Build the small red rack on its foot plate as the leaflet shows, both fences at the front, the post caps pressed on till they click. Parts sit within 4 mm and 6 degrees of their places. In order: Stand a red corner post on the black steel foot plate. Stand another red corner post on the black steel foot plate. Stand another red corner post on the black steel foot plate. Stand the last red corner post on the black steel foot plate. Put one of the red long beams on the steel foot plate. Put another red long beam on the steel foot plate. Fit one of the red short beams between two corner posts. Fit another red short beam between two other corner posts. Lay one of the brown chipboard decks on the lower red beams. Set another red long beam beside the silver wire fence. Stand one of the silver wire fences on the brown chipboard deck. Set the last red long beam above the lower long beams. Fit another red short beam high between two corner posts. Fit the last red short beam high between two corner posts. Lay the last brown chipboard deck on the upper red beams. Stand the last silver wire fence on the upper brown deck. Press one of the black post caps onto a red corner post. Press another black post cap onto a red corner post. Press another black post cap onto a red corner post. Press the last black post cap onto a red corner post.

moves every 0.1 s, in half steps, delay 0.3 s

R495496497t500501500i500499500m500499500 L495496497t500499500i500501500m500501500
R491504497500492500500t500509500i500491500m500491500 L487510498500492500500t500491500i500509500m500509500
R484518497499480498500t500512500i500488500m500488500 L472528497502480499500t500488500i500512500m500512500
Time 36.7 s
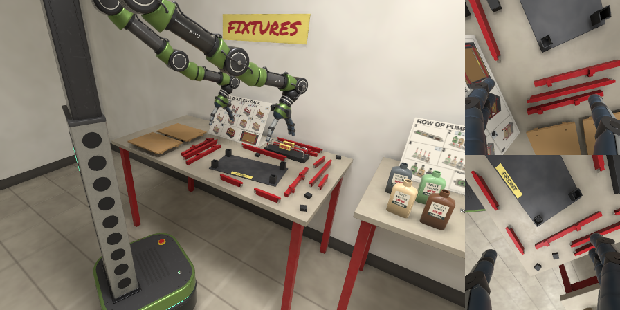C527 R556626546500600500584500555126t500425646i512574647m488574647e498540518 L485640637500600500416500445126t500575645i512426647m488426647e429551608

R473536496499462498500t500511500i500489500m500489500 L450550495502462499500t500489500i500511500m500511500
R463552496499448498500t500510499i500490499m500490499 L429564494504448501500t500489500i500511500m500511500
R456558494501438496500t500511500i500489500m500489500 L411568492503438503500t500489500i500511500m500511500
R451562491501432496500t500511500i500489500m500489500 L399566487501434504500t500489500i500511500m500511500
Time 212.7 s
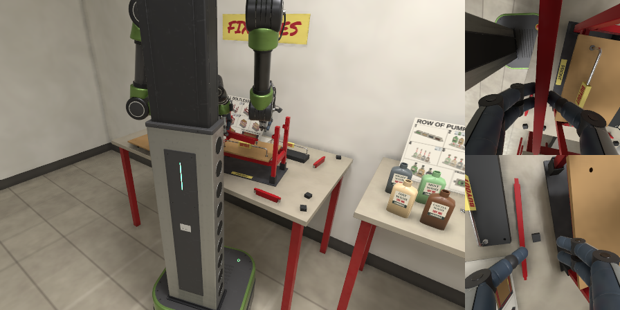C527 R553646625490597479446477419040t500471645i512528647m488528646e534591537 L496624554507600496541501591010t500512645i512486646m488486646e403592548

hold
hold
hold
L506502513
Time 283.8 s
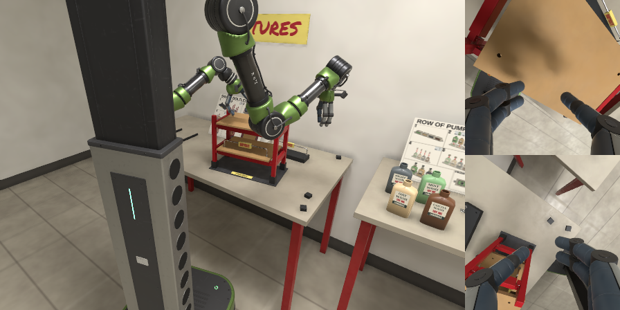C527 R593602539499600497508497400036t500473646i512526646m488526646e526587494 L504605581517599503598483510051t500535646i512467647m488467646e414588530

B557543542
B556543541
B554542540
B553540539
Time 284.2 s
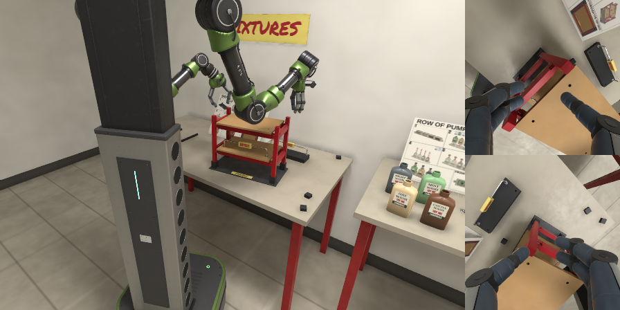C527 R572602587500600497521497402036t500473646i512526646m488526646e511587533 L479605617517599505596483522051t500535646i512467647m488467646e396588556

B551538537
B547536534
B543533532
B539529529
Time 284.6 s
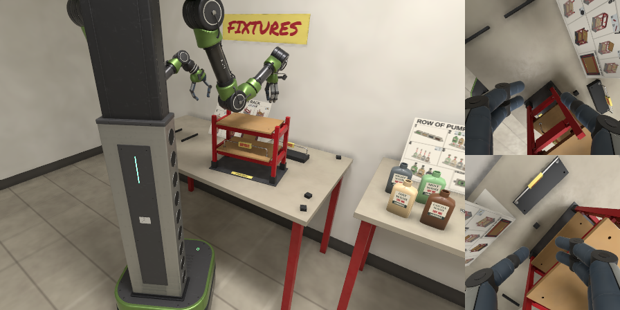C527 R546602630500600497532497405036t500473646i512526646m488526646e493587569 L450605649516599507593483534051t500535646i512467647m488467646e375588577

B535525525
B529521521
B523517517
B517513513
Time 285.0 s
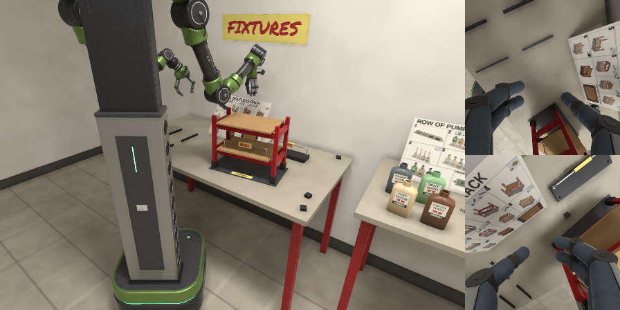C527 R523602661501600497541497409036t500473646i512526646m488526646e476587594 L425605671515598508589483542051t500535646i512467647m488467646e359588592

B512508508
hold
hold
hold
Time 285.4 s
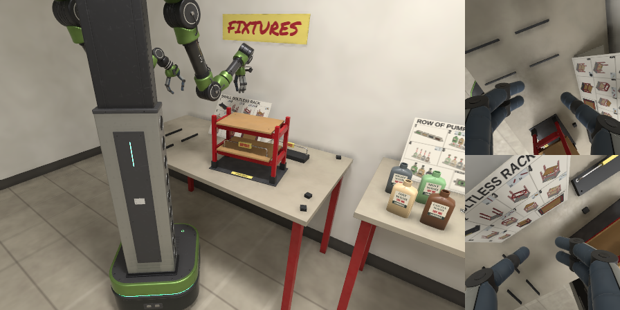C527 R510602676501600497545497411036t500473646i512526646m488526646e468587604 L412605681515598509587483547051t500535646i512467647m488467646e350588598

hold
hold
hold
hold
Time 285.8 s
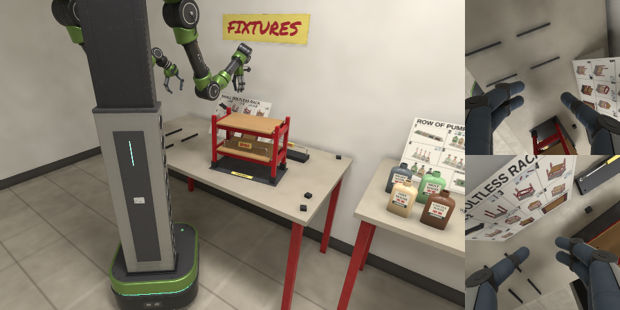C527 R510602676501600497545497411036t500473646i512526646m488526646e468587605 L412605681515599509587483547051t500535646i512467647m488467646e350588598

hold
hold
hold
hold
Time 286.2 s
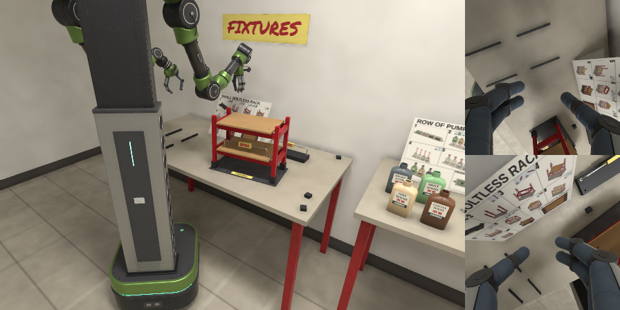C527 R509602677501600497546497411036t500473646i512526646m488526646e468587605 L411605682515599509587483547051t500535646i512467647m488467646e350588599

hold
hold
R497502499 L497502499
R499514496e501516502 L499514496e501516502
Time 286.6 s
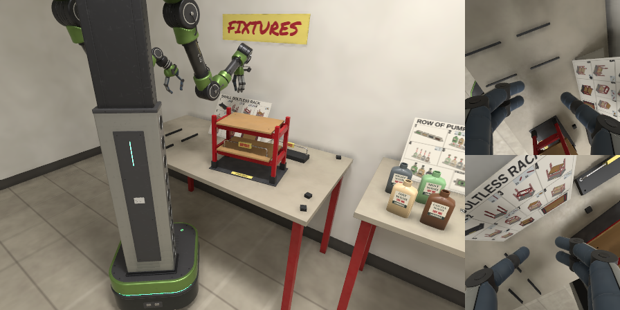C527 R509602677501600497545497411036t500473646i512526646m488526646e468587605 L412605681515599509587483547051t500535646i512467647m488467646e350588599

R499530496e501532502 L499530496e501532502
R499540496e501544502 L499542496e501544502
R497538499e501542504 L497538499e501542504
R497524499 L497526499
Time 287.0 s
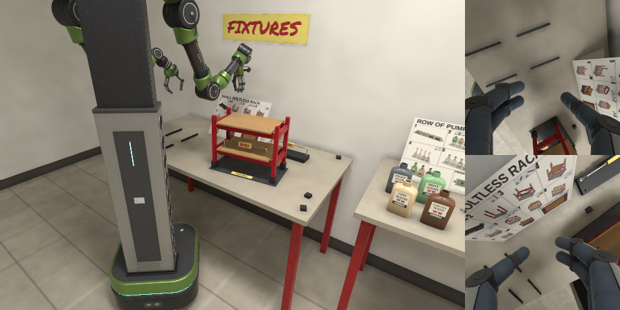C527 R509604677501600497545497411036t500473646i512526646m488526646e468589605 L412606681515599509587483547051t500535646i512467647m488467646e350590598

hold
hold
hold
hold
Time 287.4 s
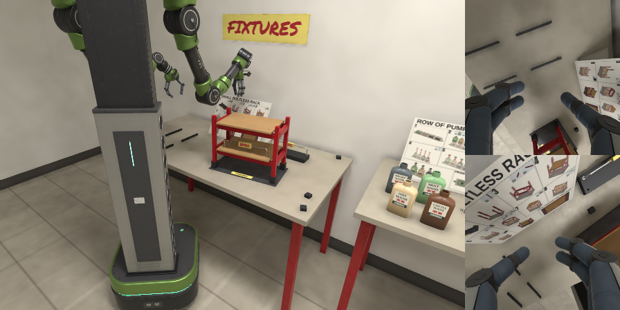C527 R509609677501600497545497411036t500473646i512526646m488526646e468594605 L412612681515599509587483547051t500535646i512467647m488467646e350595599

hold
R523510486499510498500
R550524473499520498500
R582540456499532496500
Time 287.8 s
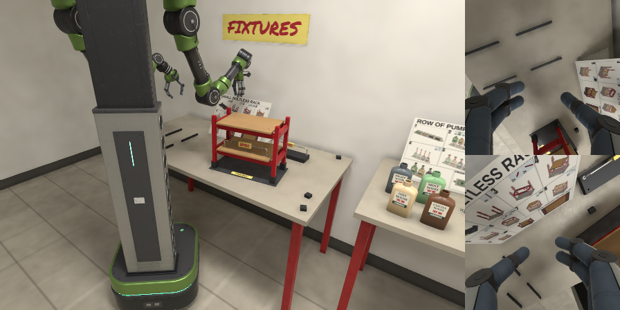C527 R509609677501600497545497411036t500473646i512526646m488526646e468595605 L411612681515599509587483547051t500535646i512467647m488467646e350595598

R604550445498540494500
R618556436497546492500
R623558432497548491500
R625560431499550490500
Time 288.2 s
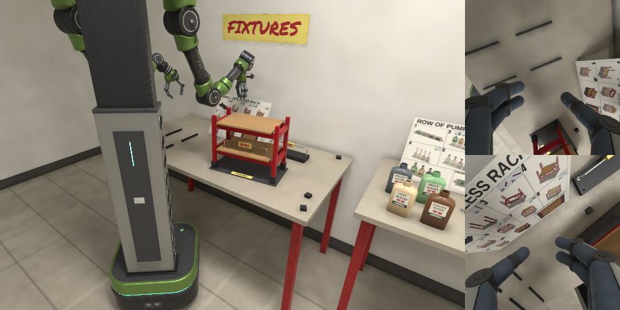C527 R518614673501600496535496406036t500473646i512526646m488526646e469595602 L411612681515599509587483547051t500535646i512467647m488467646e350595598

R624560429499550490500 L497498499
R622562430499550490500
R622562428498550488500
R622564428498550488500
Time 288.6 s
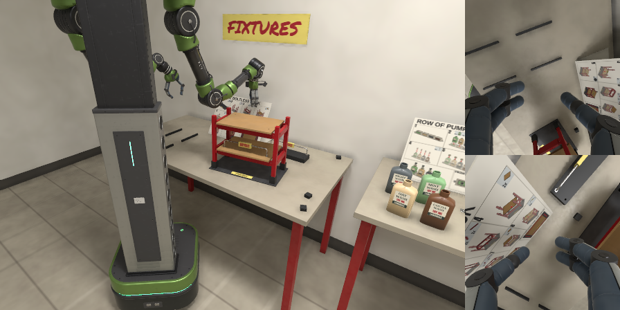C527 R538623662504600494509494401036t500473646i512526646m488526646e473595598 L412612681515599509587483547051t500535646i512467647m488467646e350595598

R622566428497550486500
R618568429499548485500
R616572430499548485500
R612578431499548485500
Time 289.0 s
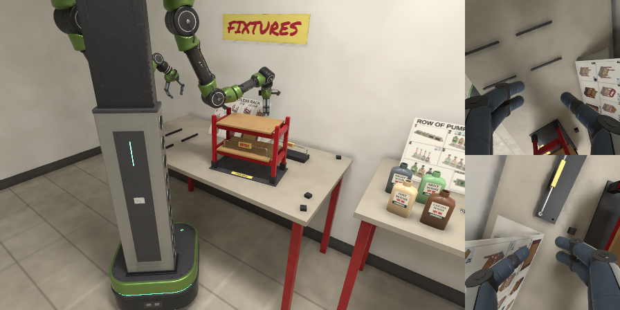C527 R558634651507599492481493402036t500473646i512526646m488526646e478594596 L412612681515599509587483547051t500535646i512467647m488467646e350595599

R606586433499546485500
R589596443499538485500
R567604455500528487500
R539594470499518492500
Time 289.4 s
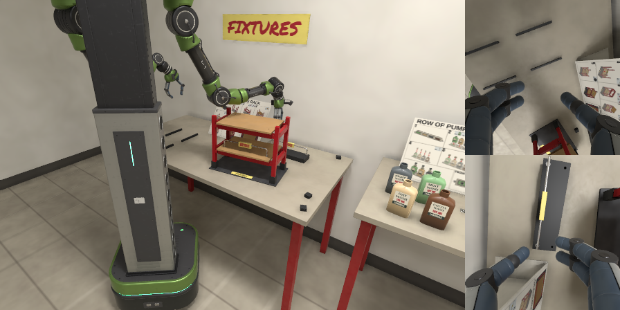C527 R577646640510599488455494411036t500473646i512526646m488526646e485590595 L412612681515599509587483547051t500535646i512467647m488467646e350595599

R518574484
R504544494
hold
hold
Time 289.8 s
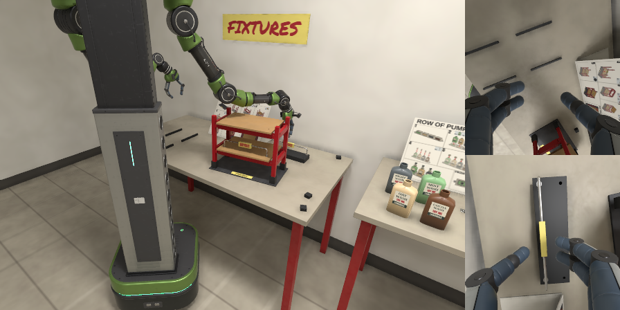C527 R588662633513598486441496419036t500473646i512526646m488526646e492587596 L412612681515599509587483547051t500535646i512467647m488467646e350595599

hold
hold
hold
hold
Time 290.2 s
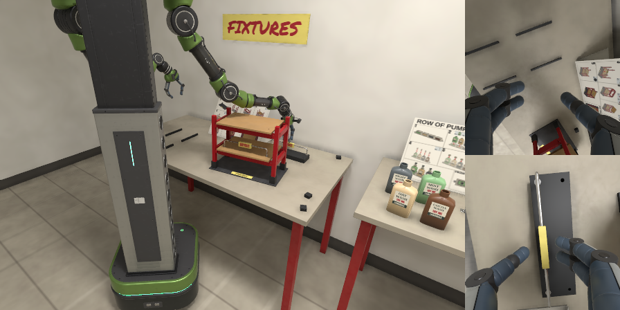C527 R588667633514598486440497420036t500473646i512526646m488526646e493586596 L411612681515599509587483547051t500535646i512467647m488467646e350595599

hold
hold
R497496499
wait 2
R495514497t500505500i500496500m500496500
R494528496i500495500m500495500
R494538496t500505500
R497536497t500505500i500495500m500495500
R497526497t500505500i500495500m500495500
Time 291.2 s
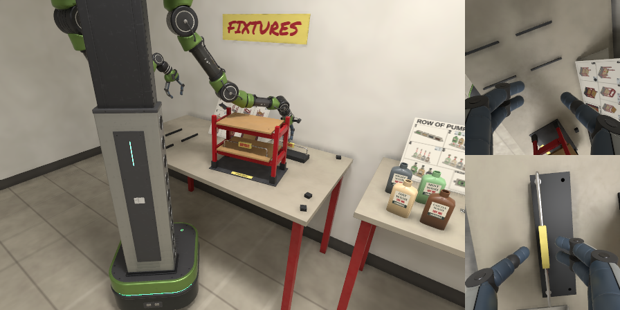C527 R588668633514598486440497420032t500475646i512524646m488524646e493586596 L412612681515599509587483547051t500535646i512467647m488467646e350595599

Rt500505500i500495500m500495500
Rt500505500i500495500m500495500
R497498499t500505500i500495500m500495500
Rt500505500i500495500m500495500
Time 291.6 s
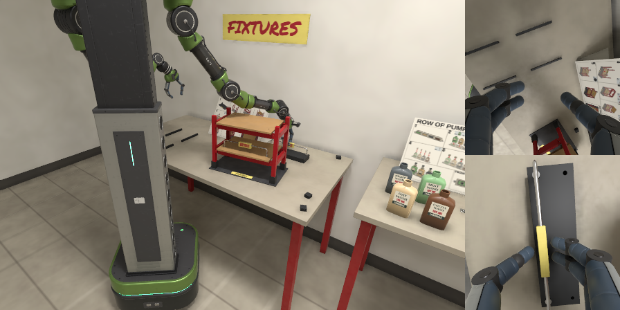C527 R587674633514598486440497420020t500481646i512518646m488518647e495585597 L412612681515599509587483547051t500535646i512467647m488467646e350595599

Rt500505500i500495500m500495500
Rt500501500i500498500m500495500
Rt500510495i500493497m500493497
R499496498t500520489i500485493m500485493
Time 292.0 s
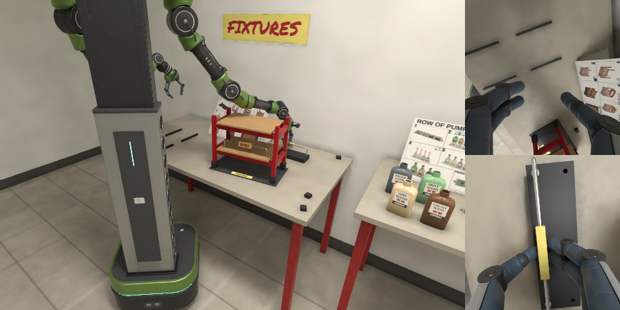C527 R587674633514598486440497420010t500486646i512513647m488513647e495585597 L411612681515599509587483547051t500535646i512467647m488467646e350595599

R499490498t500528483i500479489m500479489
R499474498t500526485
R497456499i500479490
R497428499
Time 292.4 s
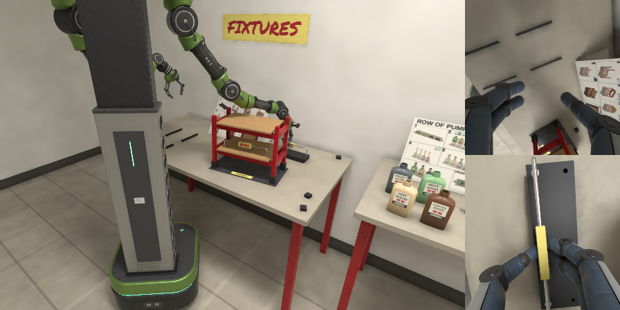C527 R587674633514598486440497420006t500489645i512512646m488512646e495585597 L412612681515599509587483547051t500535646i512467647m488467646e350595599

R494400500499498498500
R483376512496490493500 L497496497498498501500
R465362528490480489500 L494492496497494499500
R444362548484470482500 L492488496496492499500
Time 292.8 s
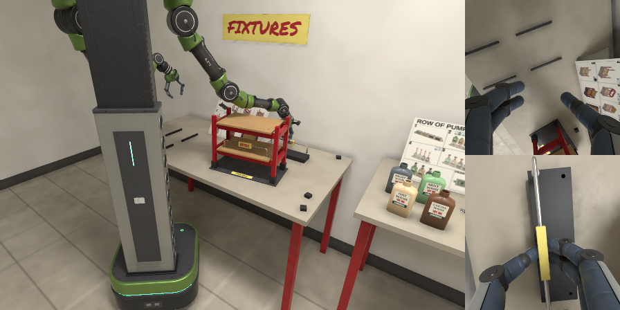C527 R588666633514598486440497420006t500489644i512512646m488512646e491587596 L412612681515599509587483547051t500535646i512467647m488467646e350595599

R425368561478462478500 L490486495495492497500
R408382571474454473500 L491486497493492498500
R394396575473450469500 L490488495494492500500
R382408571474446465500 L492488496494492500500
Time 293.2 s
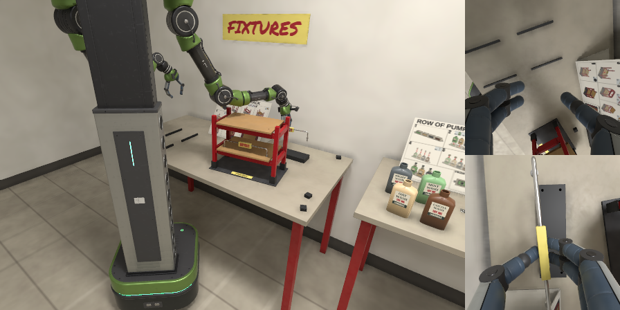C527 R582645638523596483450497414006t500489644i512512646m488512646e481592595 L411611681515599508585484549051t500535646i512467647m488467646e350595599

R372418566477444463500 L492488494494492500500
R363424556480440465500 L492486496494492500500
R358428547480438466500 L490486495496492499500
R355428540482438470500 L491486497496492499500
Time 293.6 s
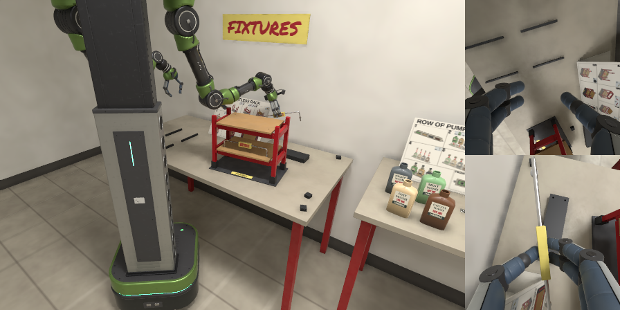C527 R566629650545587479474490404006t500489644i512512646m488512646e466598594 L410609681515599505583485554051t500535646i512467647m488467646e351595600

R353430534482438472500 L491488497496494499500
R353430532484440476500 L491488499494494500500
R351432528484444478500 L491488499494494500500
R351432526485446482500t500524487m500478489 L490488501494494502500
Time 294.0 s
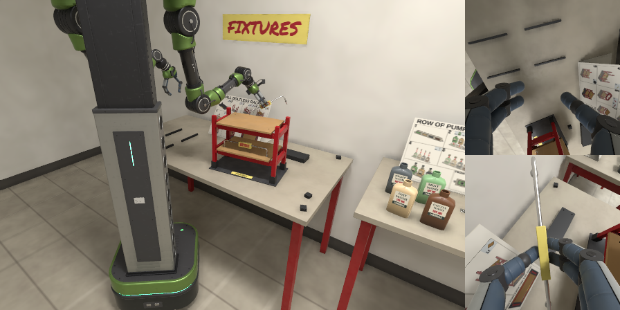C527 R544617658566574489505481402006t500489644i512512646m488512646e452601586 L409607680515599502580487558051t500535646i512467647m488467646e351595601

R350432524484450484500 L490490501494494502500
R350434524484454489500 L490490501
R349434522484458490500 L490490501494496502500
R349436522485462492500 L492490501495496504500
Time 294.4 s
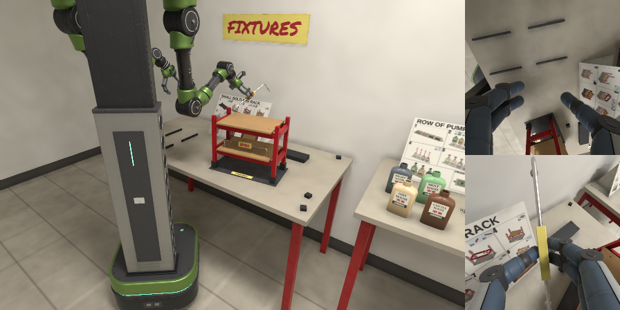C527 R521605663576565505532471410006t500489644i512512646m488512646e444602577 L407606681515599499578489561051t500535646i512467647m488467646e351594603

R348438519485466492500 L492490503495496504500
R348440517485470494500 L492488501
R345442516486474496500 L492488501497498503500
R344442514489476499500 L494488500496498506500
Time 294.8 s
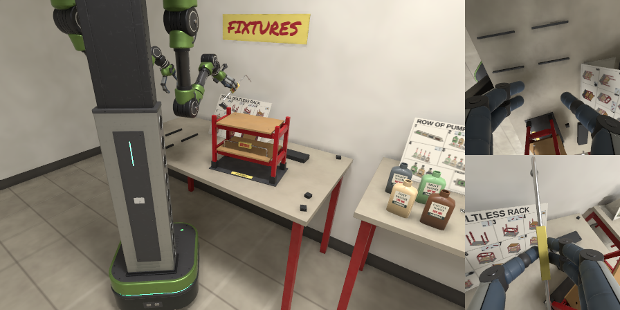C527 R497595668577562518549461422006t500489644i512512646m488512646e444602576 L406604681513599497577492563051t500535646i512467647m488467646e352593605

R346446511490478501500 L496488499496496506500
R363454507492482501500 L498490501
R390464505492486501500 L497492499497498503500
R427476501 L497494499
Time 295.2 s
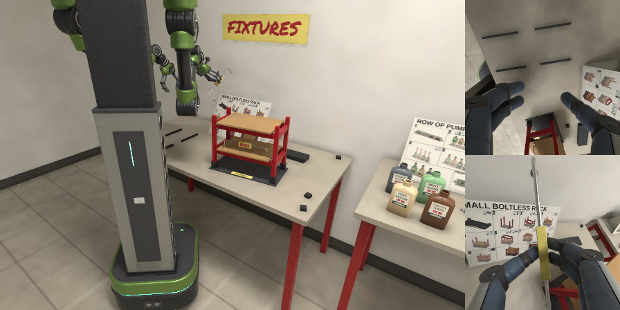C527 R473586671575561525559454434006t500489644i512512646m488512646e444602583 L405603682511599495576495564051t500535646i512467647m488467646e353592607

hold
hold
hold
hold
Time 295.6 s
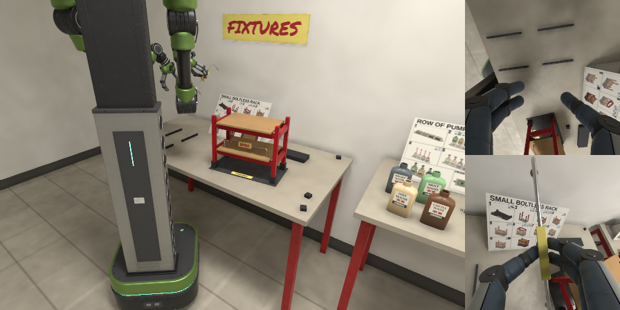C527 R456580672573562528564452440006t500489644i512512646m488512646e441601590 L405602682509599493576498565051t500535646i512467647m488467646e354591608

hold
B495497497
B487491491
B478485485
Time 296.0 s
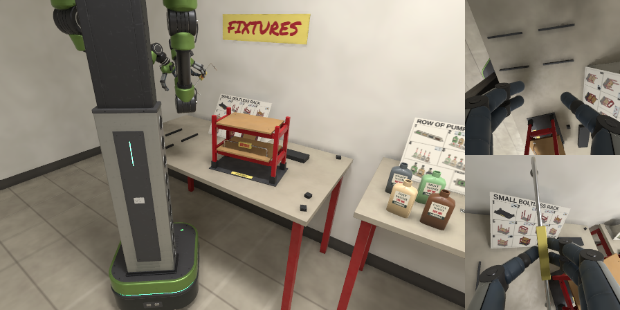C527 R455580672573562528564452440006t500489644i512512646m488512646e441601590 L405602682509599493576498565051t500535646i512467647m488467646e354591608

B470480479
B462475474
B456471469
B450468466
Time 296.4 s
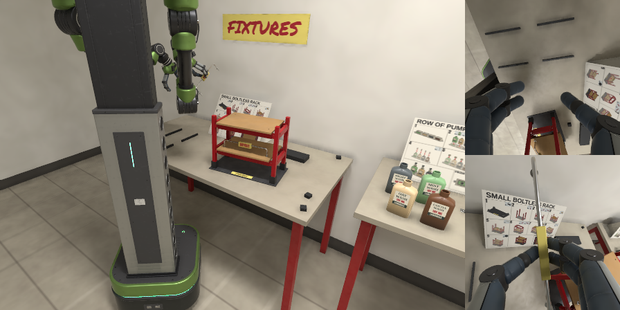C527 R463580664574562525562451438006t500489644i512512646m488512646e449601580 L413602676509599492578498563051t500535646i512467647m488467646e362591601

Ri500478489m500478488 B447466463
B445465462
B444464461
B444464462
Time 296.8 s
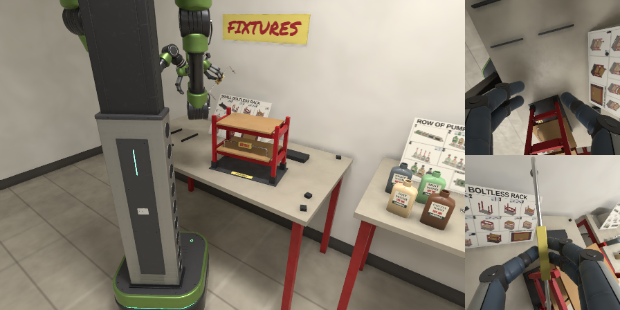C527 R488580637576562518556452433006t500489644i512512646m488512646e466601554 L440602653508599492583498555051t500535646i512467647m488467646e382591583

B447466464
B451469466
B456472469
B463476474
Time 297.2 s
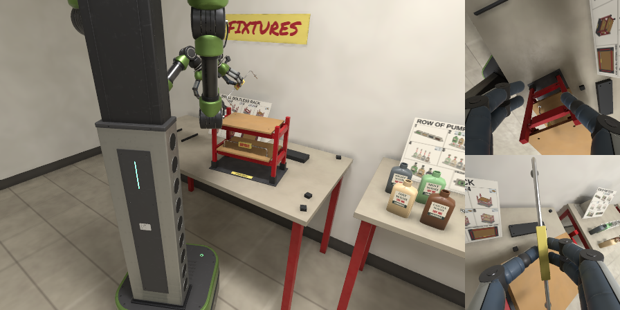C527 R514580601577563509548452427005t500489644i512512646m488512646e482601522 L468602623507599491589498545051t500535646i512467647m488467646e403591561

B471480480
B479486485
B488492491
Rt500523488 B495496496
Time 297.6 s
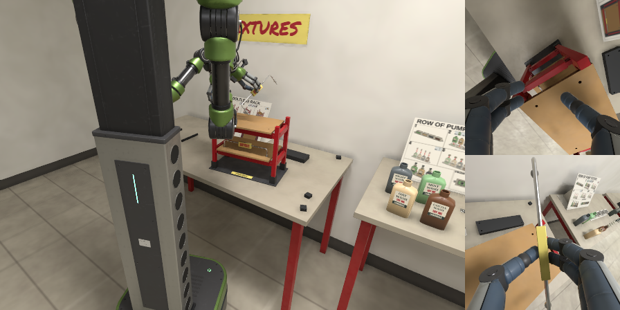C527 R531580573578563503541452423005t500489644i512512646m488512646e491601499 L487601599506599491593498537051t500535646i512467647m488467646e415591545

B497492495
B494483489
B489472481
B484463474
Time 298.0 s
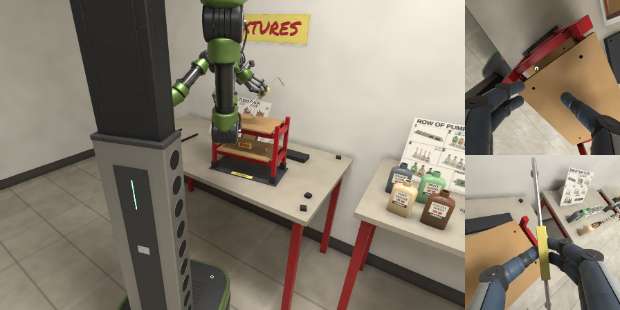C527 R535580565578562501539452422006t500489644i512512646m488512646e494601494 L492601592506599490594498535051t500535646i512467647m488467646e419591541

B480454469
B477448465
B475444461
B474441458
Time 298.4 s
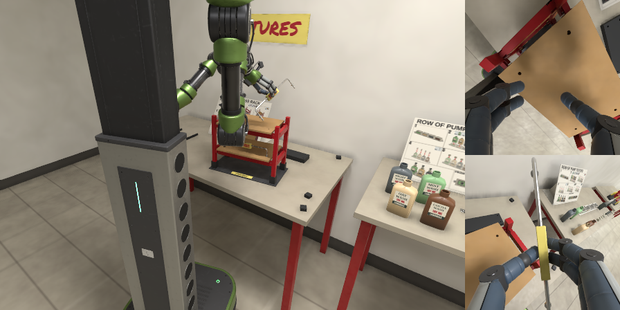C527 R551580550578562495534451419006t500489644i512512646m488512646e508601478 L509602580506599490596498529051t500535646i512467647m488467646e436591531

B474440458
B474441459
B475444460
B477447463
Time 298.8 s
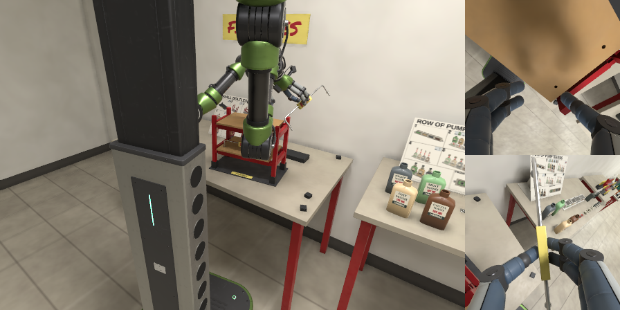C527 R580580517577562486524452416006t500489644i512512646m488512646e528601451 L542602552504599489599498517051t500535646i512467647m488467646e464591512

B480453467
B483461472
B487470478
B491479485
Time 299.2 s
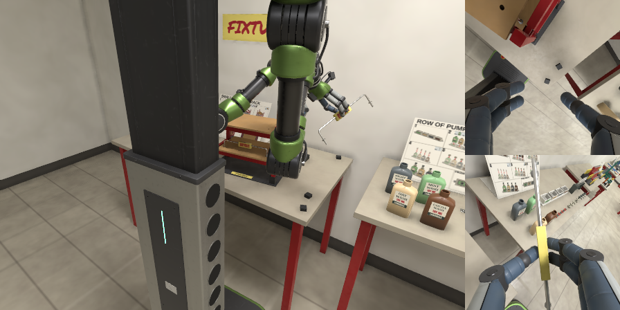C527 R604580482575563478514452414006t500489644i512512646m488512646e544601424 L571602521502599489600498505051t500535646i512467647m488467646e487591492

B496489493
hold
hold
hold
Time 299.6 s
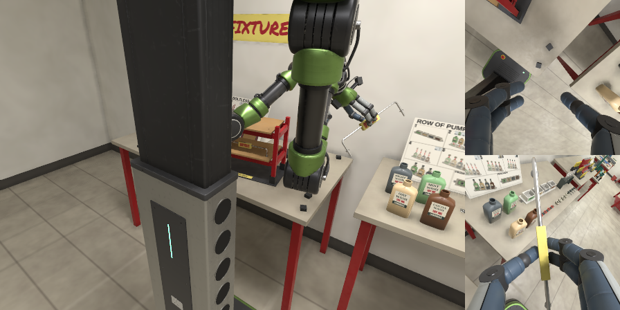C527 R614580464573563473509452413006t500489644i512512646m488512646e549601413 L583602505502599489600498499051t500535646i512467647m488467646e495591483

hold
hold
R494496508494486496500 L496510493501500497500
R487492530484472490500 L488524496501500496500
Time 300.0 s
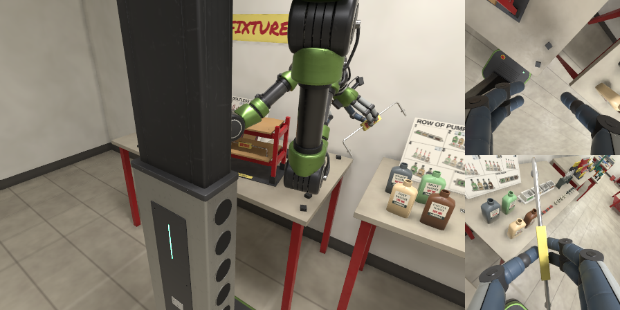C527 R613580465573562473509451413006t500489644i512512646m488512646e549601413 L582602506502599488600498500051t500535646i512467647m488467646e495591483

R477488552473456484500 L480540498500500494500
R471484566467444477500 L476550497499500492500
R470482575464436474500 L475558494499500490500
R469482578461432473500 L473560490499498490500
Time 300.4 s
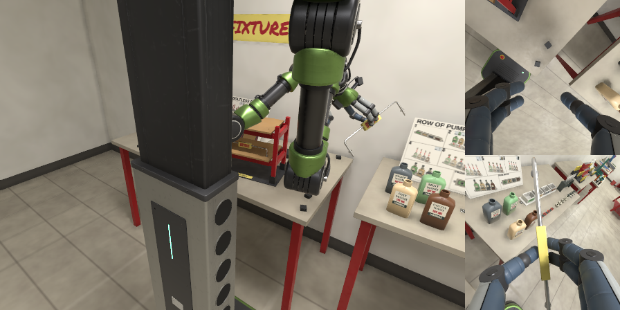C527 R613579467577559477515447416006t500489644i512512646m488512646e549601413 L582604505503599489600497499051t500535646i512467647m488467646e492593482

R469482578461430473500 L475562489501498489500
R467482578461430473500 L475562489501498489500
R467484578461432473500 L475562489501500491500
R463484580461432471500 L475562489501500491500
